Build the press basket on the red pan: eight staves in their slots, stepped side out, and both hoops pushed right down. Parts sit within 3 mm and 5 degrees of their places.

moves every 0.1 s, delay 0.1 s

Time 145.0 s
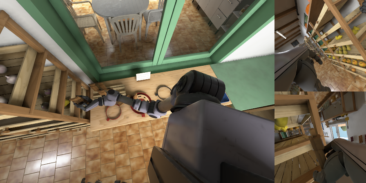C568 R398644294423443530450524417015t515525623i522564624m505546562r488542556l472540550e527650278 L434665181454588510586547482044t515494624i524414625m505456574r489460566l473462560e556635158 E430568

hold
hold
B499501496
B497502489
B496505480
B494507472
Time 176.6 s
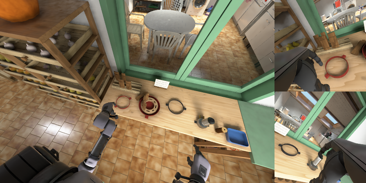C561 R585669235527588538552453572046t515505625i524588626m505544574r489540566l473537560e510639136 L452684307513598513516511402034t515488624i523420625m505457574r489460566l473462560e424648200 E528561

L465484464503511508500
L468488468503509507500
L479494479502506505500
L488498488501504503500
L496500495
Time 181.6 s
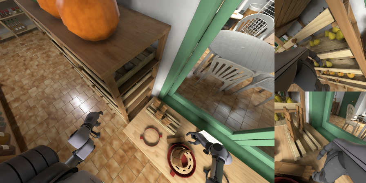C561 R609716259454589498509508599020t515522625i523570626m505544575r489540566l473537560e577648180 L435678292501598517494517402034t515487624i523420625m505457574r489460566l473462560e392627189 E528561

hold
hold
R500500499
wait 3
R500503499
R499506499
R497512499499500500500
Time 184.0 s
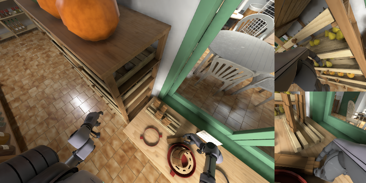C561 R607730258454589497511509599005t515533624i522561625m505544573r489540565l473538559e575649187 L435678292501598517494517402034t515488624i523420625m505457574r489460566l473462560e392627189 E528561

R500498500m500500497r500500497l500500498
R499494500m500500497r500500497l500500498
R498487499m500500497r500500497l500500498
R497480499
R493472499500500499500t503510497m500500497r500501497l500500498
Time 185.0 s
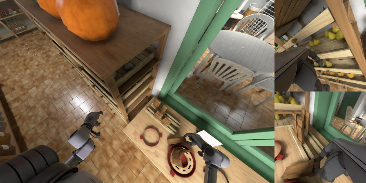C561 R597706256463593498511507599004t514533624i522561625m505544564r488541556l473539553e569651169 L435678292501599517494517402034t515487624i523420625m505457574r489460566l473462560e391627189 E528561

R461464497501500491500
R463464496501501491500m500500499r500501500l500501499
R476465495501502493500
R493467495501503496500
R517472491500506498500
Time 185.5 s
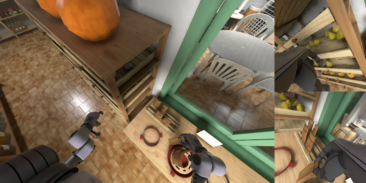C561 R581686254478597500514503599004t515533624i522561625m505545563r488543556l472540551e549655162 L434678292501598517494517402034t515487624i523420625m505457574r489460566l473462560e392627189 E528561

R538480486500508499500
R551487482500508500500
R555493480500508501500
R555497480500508501500
R555498479500508500500
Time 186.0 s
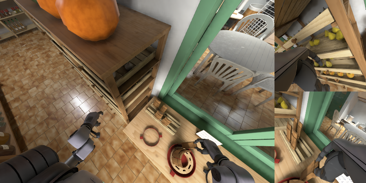C561 R603678246479598503528503596004t515533624i522561625m505545563r488543556l472540551e577639145 L435678292501599517494517402034t515488624i523420625m505457574r489460566l473462560e391627189 E528561

R556499478500509499500
R556500479500509499500
R556502479500508500500
R555502479500508500500
R555503479500509499500
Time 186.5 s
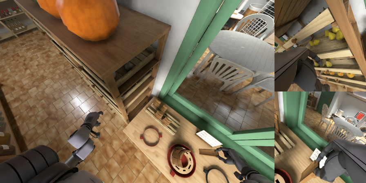C561 R634678234479598506543504590004t515533624i522561625m505545563r488543556l472540551e602608137 L435678292501599517494517402034t515488624i523420625m505457574r489460566l473462560e391627189 E528561

R556504478500509499500
R555506479500509499500
R554507478500509499500
R553510478500508499500
R550512478499508498500
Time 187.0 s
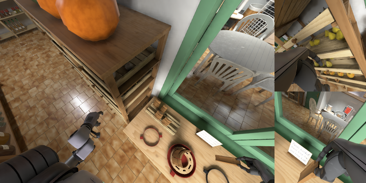C561 R664681221481598510558503582004t515533624i522561625m505545563r488543556l472540551e606604141 L435678292501598517494517402034t515488624i523420625m505457574r489460566l473462560e392627189 E528561

R538514483496507493500
R524516488492505486500
R509516495489503480500
R498514501487501475500
R492513505487500473500
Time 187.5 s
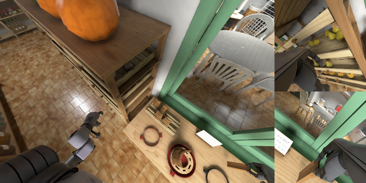C561 R680689214504600498565498576004t515533624i522561625m505545563r488543556l472540551e602617147 L435678292501598517494517402034t515488624i523420625m505457574r489460566l473462560e392627189 E528561

R489512507487500473500
R486511508488499475500t503509498i499489496l500501500
R482509510490499480500
R479507512493500487500
R475506515497500494500
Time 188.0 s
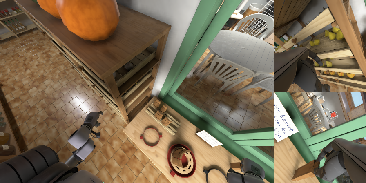C561 R674694217544587478562488577005t515533624i522560625m505545563r488543556l472541551e586636150 L435678292501598517494517402034t515488624i523420625m505457574r489460566l473462560e392627189 E528561

R471506516500500499500
R468509516502500503500
R466513518503500506500
R465517518504500508500
R466521518505500510500
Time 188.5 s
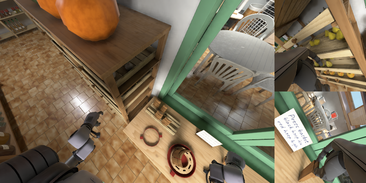C561 R657700226541589479563489577005t515533624i522560625m505545563r488543556l472541551e574645154 L434678292501598517494517402034t515488624i523420625m505457574r489460566l473462560e392627189 E528561

R468526517507500512500
R473529514507500513500
R477531511506500513500
R481532510506500512500
R487530508506500511500
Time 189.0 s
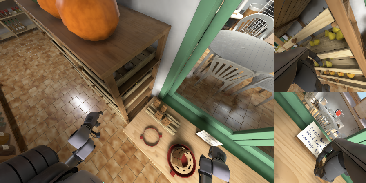C561 R641715235521597490565494576005t515532624i522560625m505545563r488543556l472541551e565650160 L435678292501598517494517402034t515488624i523420625m505457574r489460566l473462560e392627189 E528561

R491527505505500509500
R495523502503500506500
R496519501502500503500t501506499i500495499
R498513501501500502500t500499500i500499500
R500507500i500501500
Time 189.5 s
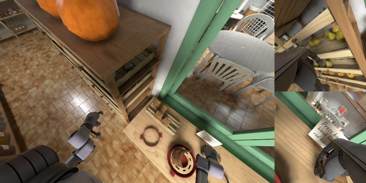C561 R637729237509600497565497576005t515532624i522561625m505545563r488543556l472541551e563652166 L435678292501598517494517402034t515487624i523420625m505457574r489460566l473462560e392627189 E528561

R501503500
Rt500500499i500501500
Rt500499500i500501500
Rt500495500i500505500m500500501
Rt500492500i501508500m500499505r500498505l500498504
Rm500499506r500497506l500499504
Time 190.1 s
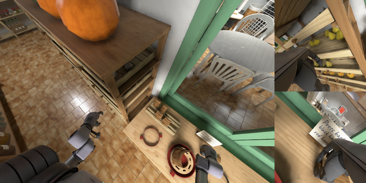C561 R637730237508600497565497576010t515529624i522563625m505545563r488543556l472541551e564652167 L435678292501598517494517402034t515487624i523420625m505457574r489460566l473462560e392627189 E528561

Rm500500506r500498507l500499504
Rm500500506r500499505l500499504 E497500
Rm500500505r500500504l500499504 E481502
Rm500500504l500499504 E453505
Rl500499502 E419508
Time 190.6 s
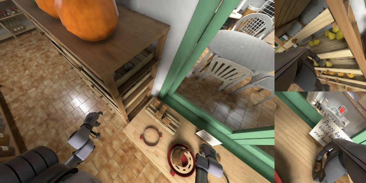C561 R637730238508600497565497576019t515523624i523570625m505544572r489540564l473538557e564652168 L434678291501598517494517402034t515488624i523420625m505457574r489460566l473462560e392627188 E527561

Rr500500501 E389511
E367514
E355515
E353515
E363514
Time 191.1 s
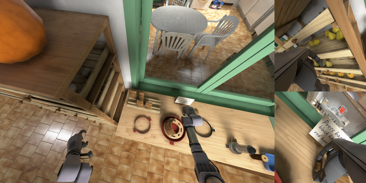C564 R618724306509600502516497599020t515522624i523570625m505544574r489540566l473538559e591647208 L416672247492598515546517413034t515488624i523420625m505457574r489460566l473462560e433621137 E493564

E385512
E415509
hold
hold
hold
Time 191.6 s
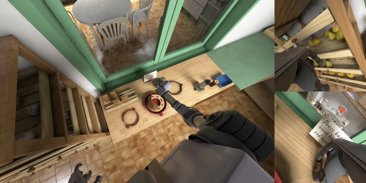C568 R547722362506600506455497589020t515522624i523570625m505544574r489540566l473538559e583645268 L419671196484598507589517457034t515488624i523420625m505457574r489460566l473462560e498619117 E460568

hold
hold
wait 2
R500498500
R501495500500500501500
R504488503499499502500
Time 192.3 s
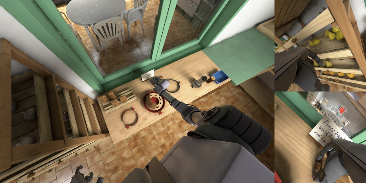C568 R544726364506600507451497587020t515522624i523570625m505544574r489540566l473538559e584649272 L423674193484598507590517460034t515488624i523420625m505457574r489460566l473462560e504623118 E459568

R509482506496499504500t500498500i500503500
R518478514493498508500t500494500i501506500
R527477521490496512500t500491500i501509500
R529478526488495513500t500489500i501510500
R526482526488496513500t500491500i501509500
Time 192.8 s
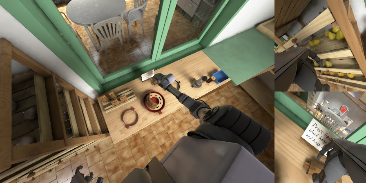C568 R551717369494600497449499586027t515517624i523576625m505544574r489540566l473538559e597641280 L423674193484599507590517460034t515488624i523420625m505457574r489460566l473462560e504623118 E459568

R517488519491498509500
R509493511495499505500i500502500
hold
R500500501499500501500
hold
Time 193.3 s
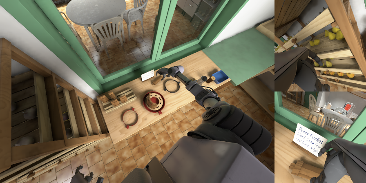C568 R558711377481597484445503583041t515509624i524584625m505544574r489540566l473538559e602632294 L423674193484598507590517460034t515488624i523420625m505457574r489460566l473462560e504623118 E459568

hold
R500503499
R500506499
R499512499
R499518499
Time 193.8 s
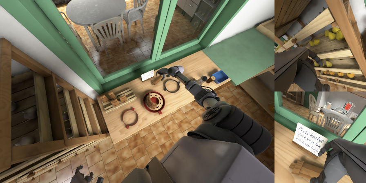C568 R558712377480597483445503583041t515508624i524584625m505544574r489540566l473538559e601632294 L423674193484598507590517460034t515488624i523420625m505457574r489460566l473462560e504623118 E459568

R498521498
R499520499501501500500t500503500i500498500
R499518500
R500515500t500508500i499493500m500500499r500500499l500500499
R499512500t500502500i500498500m500499500r500499500l500500501
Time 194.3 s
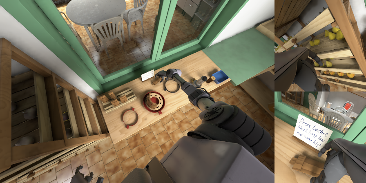C568 R558722377480597484445502584038t515510624i524583625m505544574r489540566l473538559e593635296 L423674193484598507590517460034t515488624i523420625m505457574r489460566l473462560e504623118 E459568

R500509500t500503500i500496500m500500499r500500499l500500499
R500507499t500498500i500499500m500500501r500500501l500500501
R500504499t500502500i500495500
Rt500504500i500495500
R500500500i499495500
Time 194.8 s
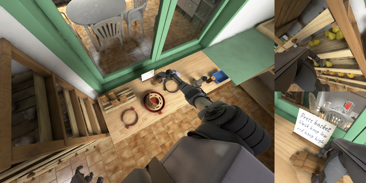C568 R557727377480597484445502584032t515514624i523578626m505544574r489540566l473537560e588636297 L423674193484598507590517460034t515488624i523420625m505457574r489460566l473462560e504623118 E459568

Rt500504500i500495500
Rt500504500i500495500
Ri500499500
Rt501504500i500495499m500500499r500500499l500500499
Rt501510498i499490497m500500497r500500497l500500497
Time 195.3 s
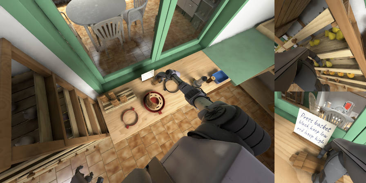C568 R557727377480597484445502584025t515518624i523572626m505544575r489540567l473537560e588636297 L423674193484598507590517460034t515487624i523420625m505457574r489460566l473462560e504623118 E459568

Rt501515497i499484496
R500499500t501515497m500500497r500500497
R500497501t502516497m500500497r500500497l500500498
R500491501i499485496m500500497r500500497l500500498
R500485500m500500497r500500497l500500498
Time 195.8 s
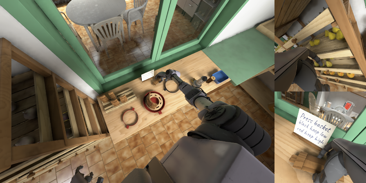C568 R557726377480597484445502584022t514520624i523570625m505544570r489540562l473538556e589636297 L423674193484598507590517460034t515488624i523420625m505457574r489460566l473462560e504623118 E459568

R500479499499501500500m500500497r500500497l500500498
R500475498497502502500
R500476495492506505500m500500497r500501497l500501498
R500483491486511507500
R499489486480516510500m500500497l500501498
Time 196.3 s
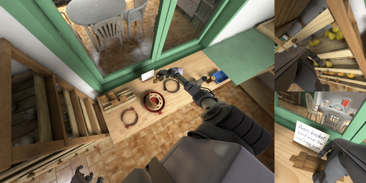C568 R557714375474594477451508587022t514520624i523570625m505544566r488541558l473538553e599633294 L423674193484598507590517460034t515488624i523420625m505457574r489460566l473462560e504623118 E459568

R499494483476519511500m500501498r500501499
R501496482474520511500
R501496482473521511500m500501499r500502499l500501499
R501496482473521510500
R501496481472521509500
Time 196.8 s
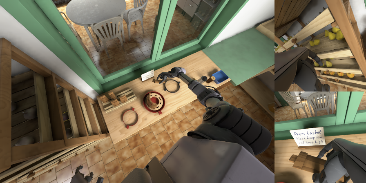C568 R556710364444569454480542588023t514520624i523570625m505545563r488543556l472539551e604630294 L423674193484598507590517460034t515488624i523420625m505457574r489460566l473462560e504623118 E459568

R502496481472521509500
R502496481472521508500
R502496481472520506500
R501496480471520506500
R501496478470519505500
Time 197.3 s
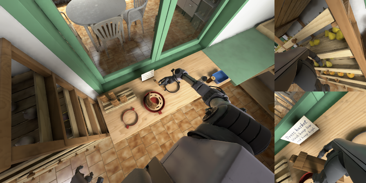C568 R555707354417533455501581558023t514520624i523570625m505545563r488543556l472540551e610627292 L423674193484598507590517460034t515488624i523420625m505457574r489460566l473462560e504623118 E459568

R502495477470519505500
R502495478470518504500
R502495478470518503500
R501495477469517503500
R502495477468517503500
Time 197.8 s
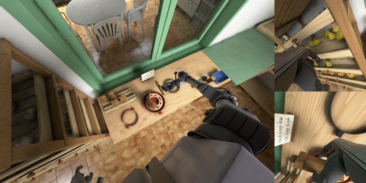C568 R555703342403506477505600503023t514520624i523570625m505545563r488543556l472540551e616624289 L423674193484598507590517460034t515488624i523420625m505457574r489460566l473462560e504623118 E459568

R502495477468516502500t504515497l500501500
R502494476468515501500
R501494477468514501500
R501494478467514501500
R502494477466513500500
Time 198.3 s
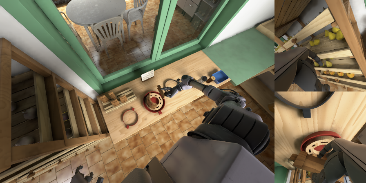C568 R556700331400498507494583445023t515520624i523570625m505545563r488543556l472540551e622620285 L423674193484598507590517460034t515488624i523420625m505457574r489460566l473462560e504623118 E459568

R502495477467512500500
R502494477466511500500
R502494477466511500500
R503495477466510500500
R503496478467508500500
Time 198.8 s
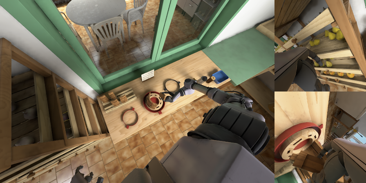C568 R557697319405511528477534409023t516520624i523570625m505545563r488543556l472540551e626617281 L423674193484598507590517460034t515488624i523420625m505457574r489460566l473462560e504623118 E459568

R503496480468507500500
R503497483472505500500
R503499488481503500500
R502500494489502500500
R501500498
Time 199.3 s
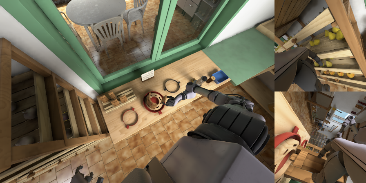C568 R559696310408525529467488406023t516520624i523570625m505545563r488543556l472540551e627618278 L423674193484598507590517460034t515488624i523420625m505457574r489460566l473462560e504623118 E459568

hold
hold
Rt501515497
R500500500500500500500
R499502500500502500500
R498504499500503500500
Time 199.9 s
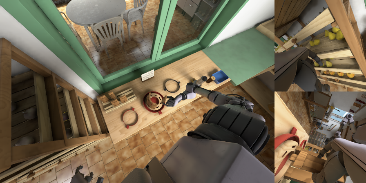C568 R559696310408526529467486407023t515520624i523570625m505545563r488543556l472540551e627618278 L423674193484598507590517460034t515488624i523420625m505457574r489460566l473462560e504623118 E459568

R499505499500503499500
R499505499500503499500
R499505499500503499500
R499505499500503499500
R499505500
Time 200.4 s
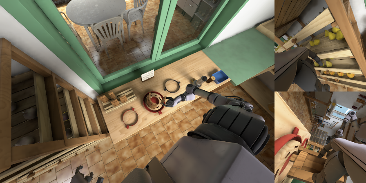C568 R559699309410527534461487409023t514520624i523570625m505545563r488543556l472540551e626619276 L423674193484598507590517460034t515488624i523420625m505457574r489460566l473462560e504623118 E459568

R499504500500501500500
R500503500
R500502500
R500502501
R500502500
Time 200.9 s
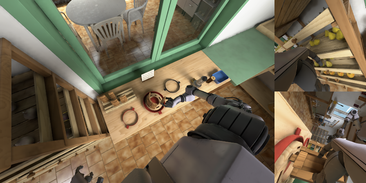C568 R558701309411527536459487410023t514520624i523570625m505545563r488543556l472540551e625621275 L423674193484598507590517460034t515488624i523420625m505457574r489460566l473462560e504623118 E459568

R500502500
R500502500
R500503500
R500500500
Rt504515498i499487497
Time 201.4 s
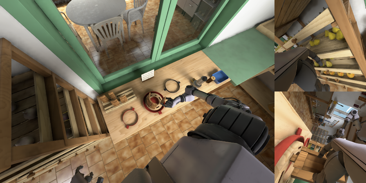C568 R558702309411527536460487410019t514522624i522568625m505545563r488543556l472540551e625622274 L423674193484598507590517460034t515488624i523420625m505457574r489460566l473462560e504623118 E459568

R501499500
hold
hold
hold
Rt501513497i499485496
R500499500500499499500t501508498i499490498
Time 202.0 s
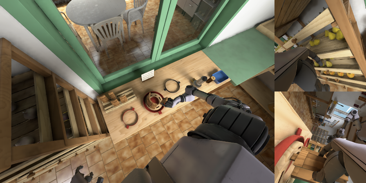C568 R558702309411527536459487410019t516523624i522568625m505545563r488543556l472540551e625622274 L423674193484598507590517460034t515488624i523420625m505457574r489460566l473462560e504623118 E459568

R499499501499498498500t500504499i499494499
R498500502499497497500t501505499m500500501r500500501
R497500502499496496500
R497500502498495496500r500499501l500499501
R497499502498495496500
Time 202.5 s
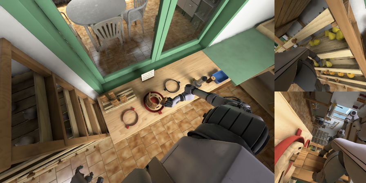C568 R558702310411531532463487408020t515522624i522568625m505545563r488543556l472540551e625621276 L423674193484598507590517460034t515488624i523420625m505457574r489460566l473462560e504623118 E459568

R497500501499496496500
R498501501499497497500
hold
R499502500
hold
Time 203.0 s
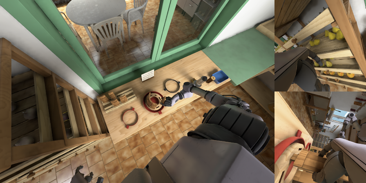C568 R556702310411537525468487406020t515522624i522568626m505545564r488542557l472540552e624621278 L423674193484598507590517460034t515488624i523420625m505457574r489460566l473462560e504623118 E459568

R500502500
R500503501
R500504500
R500504500t500507499
R500504500
